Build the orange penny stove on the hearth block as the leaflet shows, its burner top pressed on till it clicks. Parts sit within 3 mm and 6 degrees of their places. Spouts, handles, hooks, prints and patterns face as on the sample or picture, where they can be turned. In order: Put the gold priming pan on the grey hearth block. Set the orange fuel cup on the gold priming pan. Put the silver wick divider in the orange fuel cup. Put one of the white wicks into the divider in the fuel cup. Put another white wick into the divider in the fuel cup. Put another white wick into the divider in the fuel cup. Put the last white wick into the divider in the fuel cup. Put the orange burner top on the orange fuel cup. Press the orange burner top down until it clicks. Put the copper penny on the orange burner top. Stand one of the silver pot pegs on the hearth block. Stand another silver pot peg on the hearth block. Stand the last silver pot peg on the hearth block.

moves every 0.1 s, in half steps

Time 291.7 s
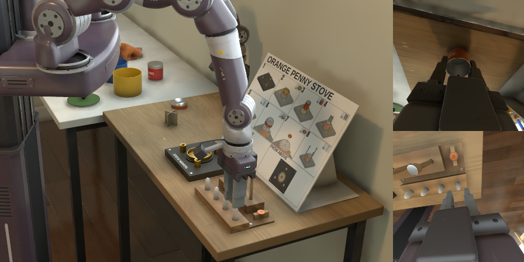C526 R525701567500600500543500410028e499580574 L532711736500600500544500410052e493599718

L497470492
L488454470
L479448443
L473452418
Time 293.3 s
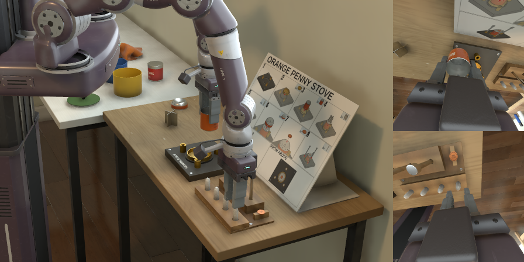C526 R525701567500600500543500410028e499580574 L509694663500600501543501410052e482572671

L466502403
L471510420
L479516443
L490520467
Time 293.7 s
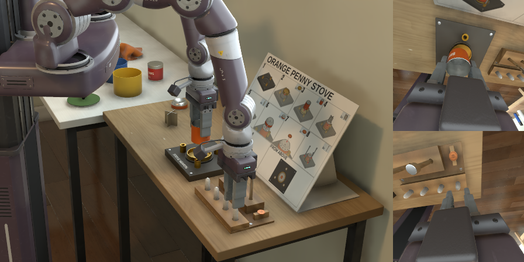C526 R525701567500600500543500410028e499580574 L504696647499600501543501410052e479574660

L496520489
L498514500
hold
hold
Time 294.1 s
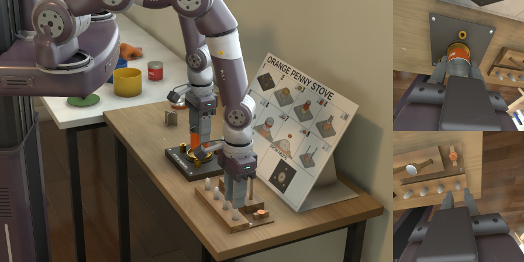C526 R525701567500600500543500410028e499580574 L503699645499600500543500410052e480577659

hold
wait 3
L496506501
L496514501
L496522501
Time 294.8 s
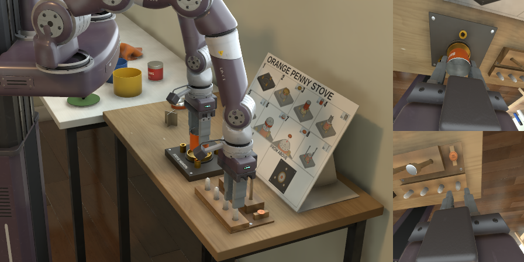C526 R525701567500600500543500410028e499580574 L503700645499600500543501410052e480578658

L498524500
L498522500
L498514502
L498506502
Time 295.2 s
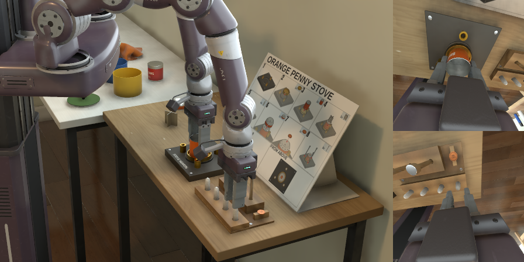C526 R525701567500600500543500410028e499580574 L503705645499600500543501410052e481582657

hold
hold
hold
L498498502500500500514
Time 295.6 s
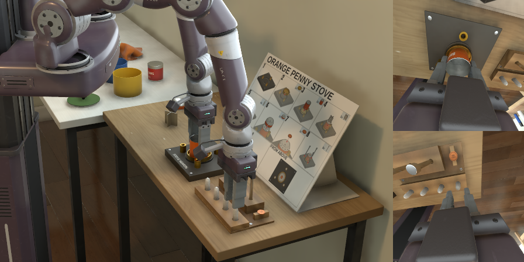C526 R525701567500600500543500410028e499580574 L503705645499600500543500410052e481582658

hold
hold
hold
L498496500
L498486500
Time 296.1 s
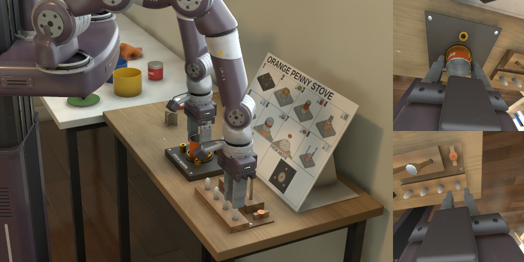C526 R525701567500600500543500410028e499580574 L503705645499600500543501410066e481582658

L498474502
L499462504
L494454511498498500460
L488458533494490503460
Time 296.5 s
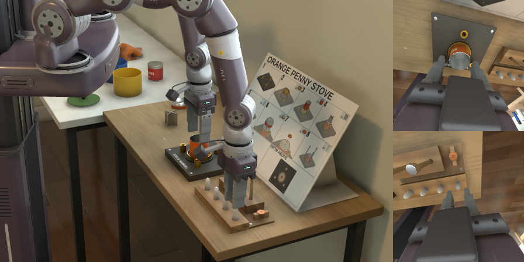C526 R525701567500600500543500410028e499580574 L502697646499600499544499410049e480576659

L478468559491482508460
L470482583488476514480
Re502502500 L466492594487474517500e493494583
L463498600486472515500
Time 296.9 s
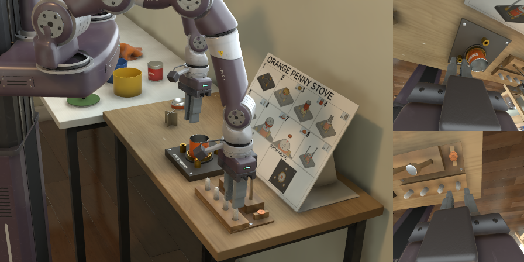C526 R526701567500600500543500410028e500580574 L497693663491599489559497420013e478571673

L461502601486472515500
L461504601487470517500
L461506601489470516500
L463508600489472516500
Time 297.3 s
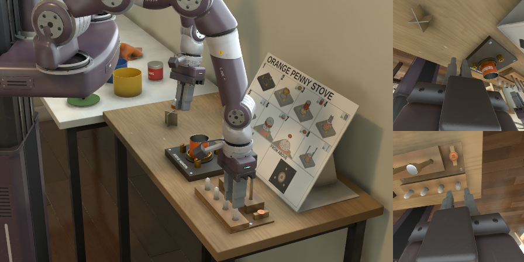C526 R525701567500600500543500410028e500580574 L490694684484596476576496435013e477572693

L461510601487472517500
L465512596489472516500
L467516585490476514500
L473524566494484509500
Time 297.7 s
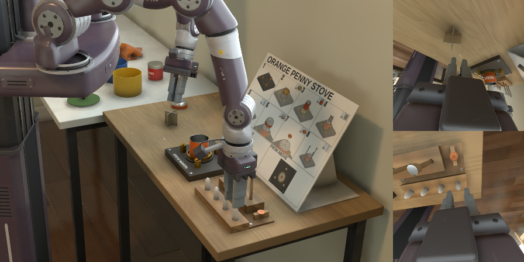C526 R525701567500600500543500410028e500580574 L483697702481591463587498451013e476577712

L482528546499492506500
L490528524
L497522509
L498512500
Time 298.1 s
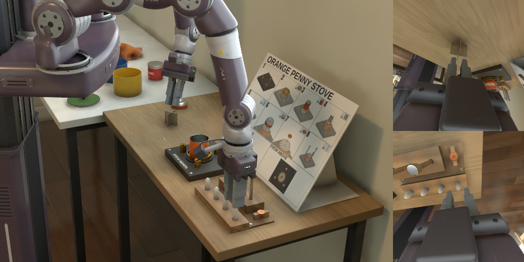C526 R525701567500600500543500410028e500580574 L482702707479590463588500452013e476583718

hold
hold
hold
hold
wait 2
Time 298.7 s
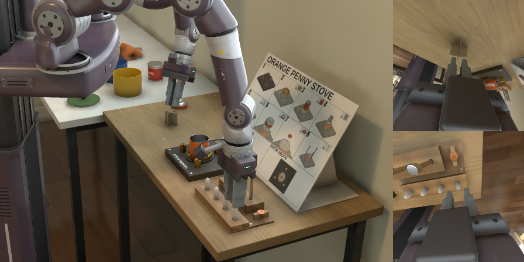C526 R525701567500600500543500410028e500580574 L482702707479591463588501452013e476584718

L496510501
L496522501
L496524501
L498518500500498498500
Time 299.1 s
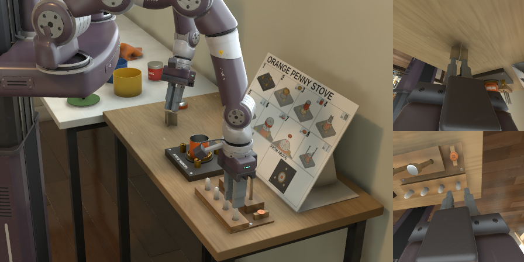C526 R525701567500600500543500410028e500580574 L481706707479591463588501452013e477587718

L498510500
hold
hold
L498500500500500500487
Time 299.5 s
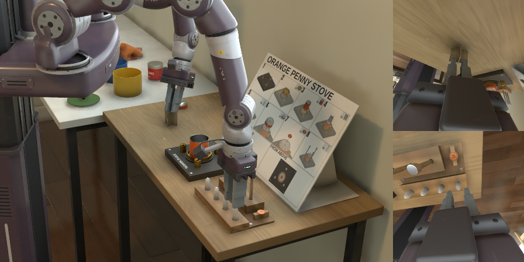C526 R525701567500600500543500410028e500580574 L481707707480591463588500453013e477588719

hold
hold
hold
L500498498
L499486496
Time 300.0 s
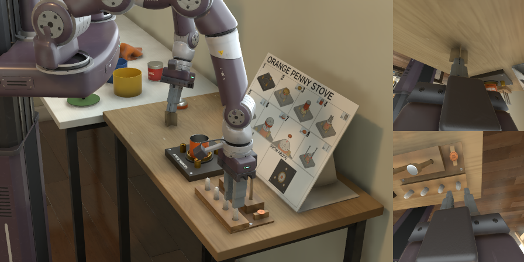C526 R525701567500600500543500410028e500580574 L481707707480591463588500453000e477588719

L501472492500502500500
L509458470500510500500
L518448444500520500500
L526448420500526500500
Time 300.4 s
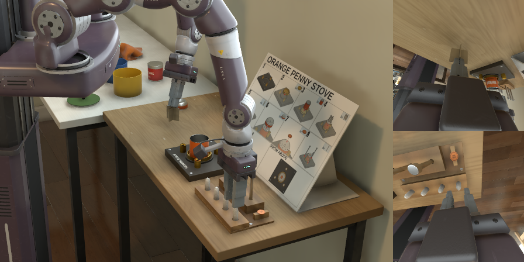C526 R525701567500600500543500410028e500580574 L484699701477591465584500447000e478581712

L530454409498528500500
L533456402498530500500e516472418
L533460404498530500500e512476419
L533462402498528500500e513482425
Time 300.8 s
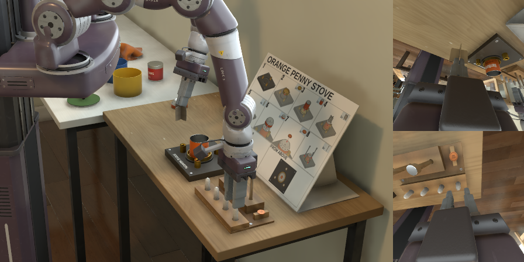C526 R525701567500600500543500410028e500580574 L490691682470591471571501430000e481574695

L533464402496528501500e513486426
L535466400496530499500e511492427
L535468400498530498500e510496431
L534470406498528500500e514500434
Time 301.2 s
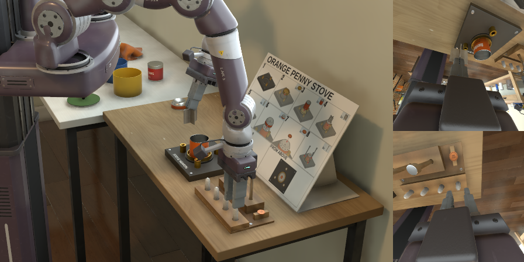C526 R525701567500600500543500410028e500579574 L498684661465591478554500416000e483571680

Re500502500 L529478415498524500500e524500441
Re498502500 L524492431498516500500e526504453
L517504450
L509514474
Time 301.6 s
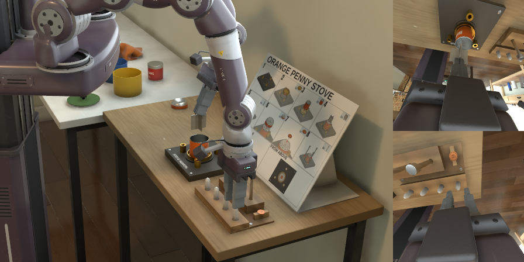C526 R525701567500600500543500410028e499580574 L503682646461591482543501410000e487572669

L503518491498500498500
L498512500
hold
L498500502
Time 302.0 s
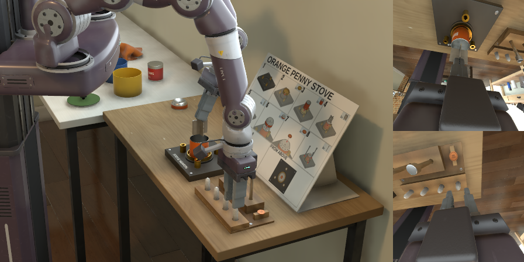C526 R525701567500600500543500410028e499580574 L503684645462591482543500410000e488575668

hold
hold
hold
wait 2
L498506500
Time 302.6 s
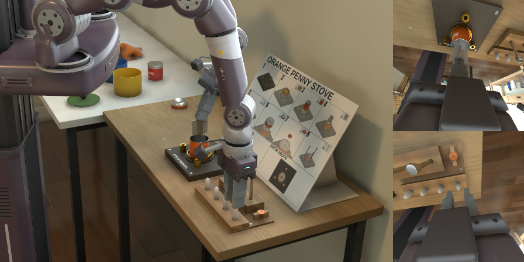C526 R525701567500600500543500410028e499580574 L503685645462591482543500410000e488575668

L498516498
L498522498
L498524498
L498526500
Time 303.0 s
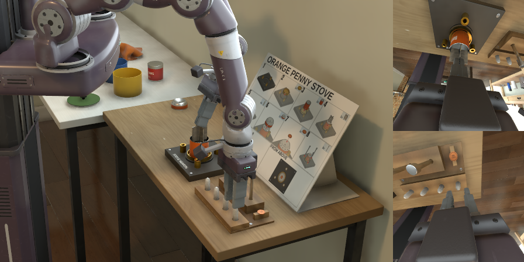C526 R525701567500600500543500410028e499580574 L503690645462591482543500410000e489579668

L498526502
L496526503
L498526500
L498526500
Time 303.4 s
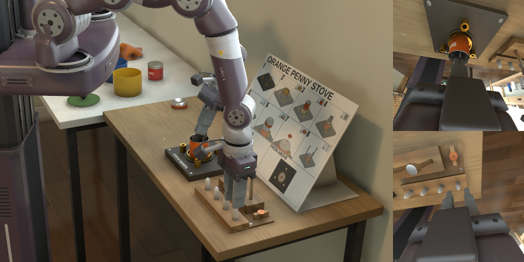C526 R525701567500600500543500410028e499580574 L503696645462591482543500410000e491584667

L498526502
L500522502
L498516500
L498508500
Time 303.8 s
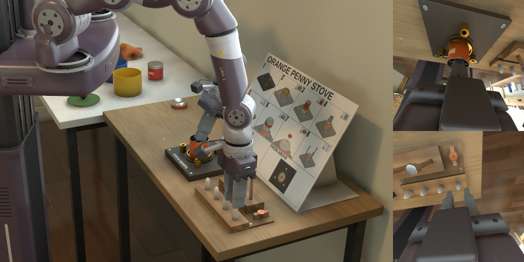C526 R525701567500600500543500410028e499580574 L503700645462591482543500410000e492588667

hold
hold
hold
R501504504 L498498502500500500510
R503510504 L498498502500500500507
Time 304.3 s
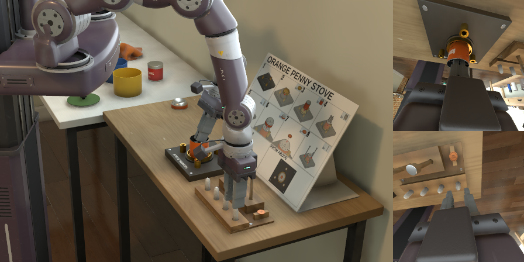C526 R526702567500600500543500410028e499580574 L503700645462591482543500410010e492588667

R503518504
R501522504
R498518502
R498512500500500500482 L496496501
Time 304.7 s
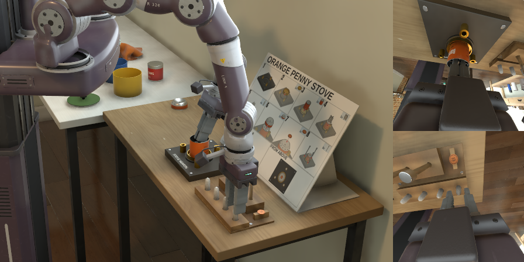C526 R526706567500600500543500410028e500584575 L503700645462591482543500410005e492588667

L496486501
L499474504
R498498502 L497466515
L492464532500500498540
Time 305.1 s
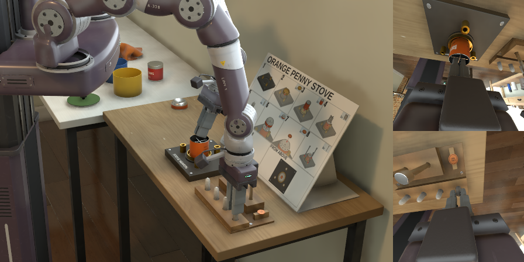C526 R526707567499600500543500410012e501585574 L503696646462591482543500410005e491584668

L487474561503500493540
R498496502 L484488588506500491540
R498486502 L480498603508500488540
R498470502 L479504609508500488534
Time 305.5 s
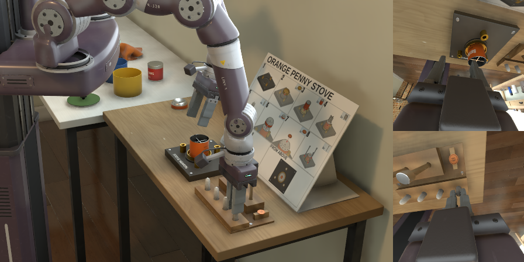C526 R526706567499600500543500410012e500584575 L500693662468593484544499410075e488576677

R498454502 L479506609508500486500
R496442509 L478508612508500486500
R488438537 L479510609510500486500
R481438564 L479512609510500486500
